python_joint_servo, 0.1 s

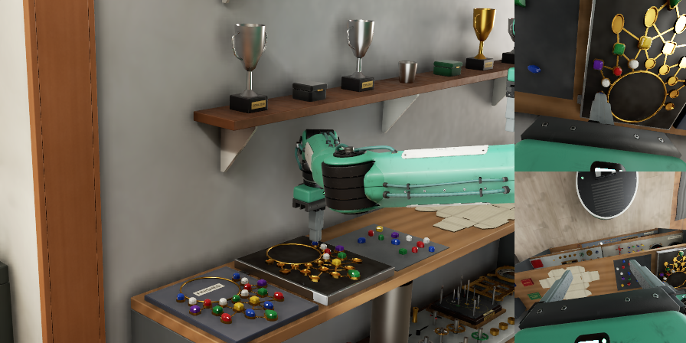R joints 111 41 -83 126 -65 98 -93, 401 -136 313, 0 0 -100, 0 100 0, 110. L joints 79 29 -86 73 81 -86 43, 706 188 46, 0 -1 -100, 0 100 -1, 0. Torso joints 592. Camera -387 1483 671, 68 -68 -27, -71 -71 2
right.servo_j([1.937, 0.721, -1.441, 2.193, -1.128, 1.704, -1.621])
right.gripper.move(0.110)
left.servo_j([1.383, 0.514, -1.500, 1.274, 1.422, -1.493, 0.759])
left.gripper.move(0.000)
torso.move(0.592)

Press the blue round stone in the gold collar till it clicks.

right.servo_j([1.939, 0.720, -1.440, 2.191, -1.125, 1.706, -1.621])
left.servo_j([1.396, 0.516, -1.521, 1.276, 1.439, -1.486, 0.761])
torso.move(0.591)
